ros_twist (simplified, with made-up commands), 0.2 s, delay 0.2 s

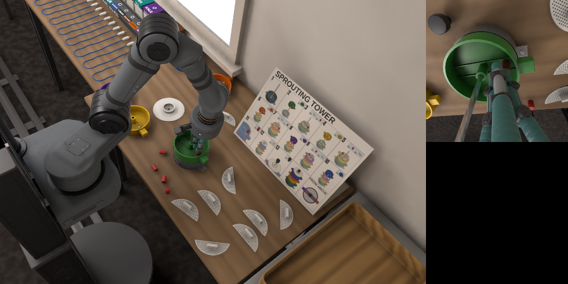R 445 -55 82, -1 17 -98, 50 -85 -15, 3. Base. Camera -21 -618 1092, 41 44 -80, 79 -61 8

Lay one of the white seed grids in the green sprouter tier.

twist: {linear: {x: -0.022, y: -0.065, z: 0.074}, angular: {x: 0.06, y: 0.00, z: -0.01}}
gripper: {position: 0.024}
cmd_vel: {linear: {x: 0.000, y: 0.000}, angular: {z: 0.00}}
